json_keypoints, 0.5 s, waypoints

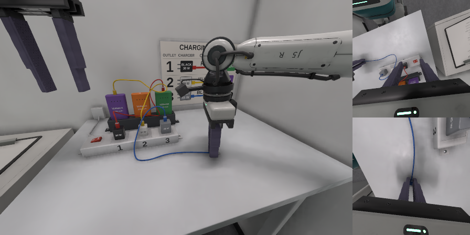R 432 -132 13, -1 -8 -100, 99 -13 0, 11. L 420 211 215, 0 0 -100, 0 100 0, 59. Base. Head -3 26. Camera 161 -5 262, 90 -5 -44, -5 -100 0
{"right": {"points": [433.3, -121.7, 132.5, 416.5, -129.8, 13.0, 447.6, -133.9, 13.0]}, "left": {"points": [420.6, 210.5, 335.0, 420.1, 250.1, 215.0, 420.1, 171.1, 215.0]}, "base": [0.0, 0.0, 0.000], "head": [-0.054, 0.457]}

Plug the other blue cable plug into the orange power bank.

{"right": {"points": [433.2, -129.1, 180.2, 423.3, -129.0, 60.2, 443.0, -132.6, 60.2]}, "left": {"points": [421.1, 210.5, 335.0, 420.4, 250.1, 215.0, 420.5, 171.1, 215.0]}, "base": [-0.4, 0.0, 0.000], "head": [-0.072, 0.463]}
